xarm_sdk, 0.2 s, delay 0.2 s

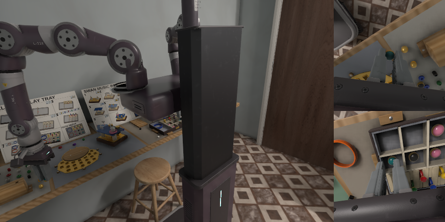R 303 -245 51, 1 0 -100, 0 100 0, 17. L 228 525 56, 1 0 -100, 65 76 0, 17. Base. Camera -497 439 497, 76 -54 -36, -61 -79 -7
right.set_servo_cartesian([303.1, -245.3, 51.3, -179.8, 0.7, -179.9])
right.set_gripper_position(156)
left.set_servo_cartesian([227.6, 524.7, 56.0, 179.8, 0.3, 139.2])
left.set_gripper_position(151)
base.move(0.0, 0.0, 0.0)

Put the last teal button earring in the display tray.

right.set_servo_cartesian([278.3, -290.8, 88.3, -180.2, 0.5, -186.9])
left.set_servo_cartesian([229.5, 446.9, 64.8, 180.2, 0.2, 143.4])
left.set_gripper_position(3)
